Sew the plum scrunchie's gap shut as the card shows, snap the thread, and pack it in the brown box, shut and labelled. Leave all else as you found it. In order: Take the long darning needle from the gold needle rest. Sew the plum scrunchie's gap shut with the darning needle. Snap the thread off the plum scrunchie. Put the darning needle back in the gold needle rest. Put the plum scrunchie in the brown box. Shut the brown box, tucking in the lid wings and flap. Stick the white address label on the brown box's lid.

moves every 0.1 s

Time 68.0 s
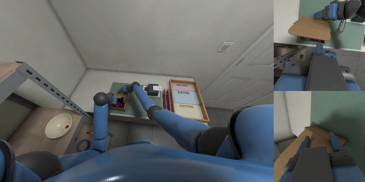C555 R460701379434573517575563521068e531637299 L458663337508589545599500483000e448656244 E493555

R502500501495508502500 L502497520487501502500
R501501501496506501500 L502499517491501502500
L501504508
R500499500 L500505501
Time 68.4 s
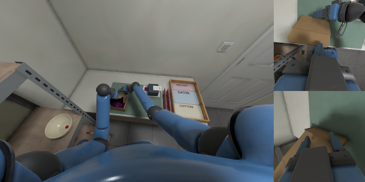C555 R460702380434573519575564513068e531637298 L458663342506594534598500482000e449654256 E493555

L500506499
L500508500502500500500
L500509500503500499500
L500512499504500499500
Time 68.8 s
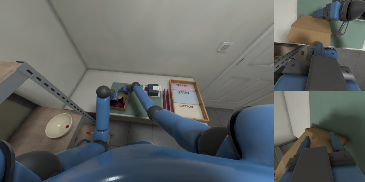C555 R461701380434573519575564513068e531637299 L458665341507593537598500482000e449654254 E493555

L500515497506500499500
L500516496507500499500
R499500497 L500515496508500498500
L500515496509500498500
